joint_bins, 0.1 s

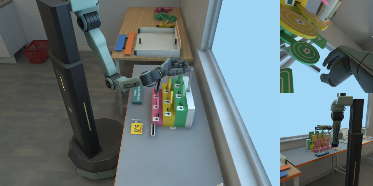R joints 86 23 102 87 -82 -144, 368 -551 338, 75 -66 3, 66 75 3, 25, tips 20 34 148, 30 79 150, 8 78 150, -13 49 78. Torso joints 587. Base. Camera -528 -1167 994, 51 59 -63, 75 -66 -1

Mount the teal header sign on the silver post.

131 127 132 129 126 135 88 128 125 128 128 130 128 128 131 128 128 128 128 128 128 128 128
